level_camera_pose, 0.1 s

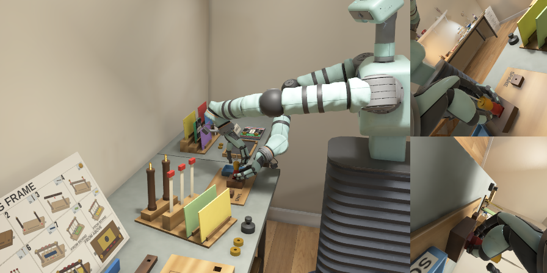R 127 645 1386, -88 47 9, -10 -1 -99, 19, tips 13 22 104, 17 54 106, 2 53 107. L 118 594 1391, 0 100 0, -83 0 56, 34, tips 14 -16 104, 18 -62 106, 4 -63 105. Base. Camera 695, 0 33 94, 100 0 0
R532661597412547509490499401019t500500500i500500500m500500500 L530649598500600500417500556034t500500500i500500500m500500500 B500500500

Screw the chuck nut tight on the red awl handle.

R532662597412547509490500400004t502528490i500488496m501486494 L530649598501600500401501515034t499500500
